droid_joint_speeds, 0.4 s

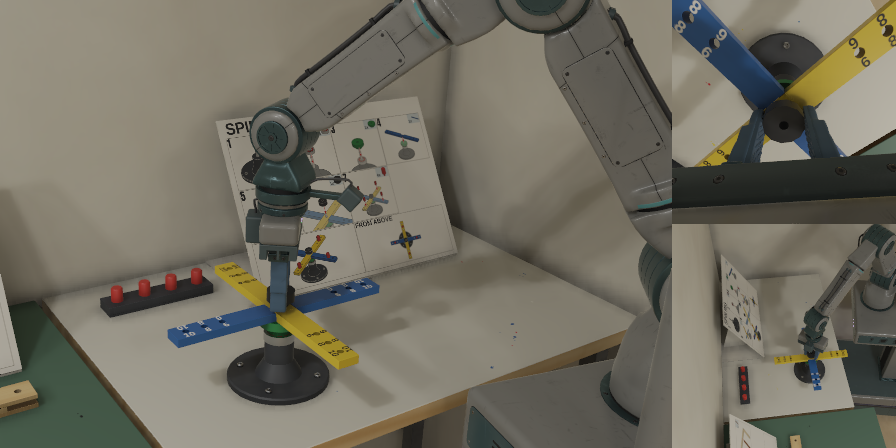R joints -59 28 -10 104 6 48 160, 371 389 125, 0 0 -100, -91 41 0, 36. Torso joints 485. Camera -607 749 641, 85 -38 -37, -39 -92 5

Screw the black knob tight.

[0.00, 0.00, 0.00, 0.00, 0.00, 0.00, -0.01, 0.56, -0.001]
